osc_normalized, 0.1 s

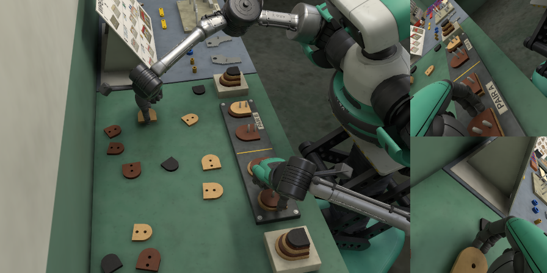R 660 -199 881, -1 -2 -100, -8 -100 2, 50, tips 15 12 124, 24 77 126, 6 78 126, -9 41 60, -21 40 54. L 422 189 901, -2 -2 -100, 11 99 -2, 51, tips 15 -12 124, 23 -78 125, 7 -78 125, -10 -41 60, -21 -41 54. Camera 711 658 1624, -18 -68 -71, -96 27 -1

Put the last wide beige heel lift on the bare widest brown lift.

[-0.064, 0.044, 0.067, 0.003, 0.002, 0.105, 0.26, 0.000, 0.000, 0.000, 0.000, 0.000, 0.000, 0.000, 0.000, 0.000, 0.000, 0.000, 0.000, 0.000, 0.000, 0.000, 0.025, -0.015, 0.034, 0.000, 0.001, -0.007, -0.16, 0.000, 0.008, 0.000, 0.000, -0.019, 0.000, 0.000, -0.017, 0.001, 0.000, 0.000, 0.000, 0.000, 0.000, 0.000]
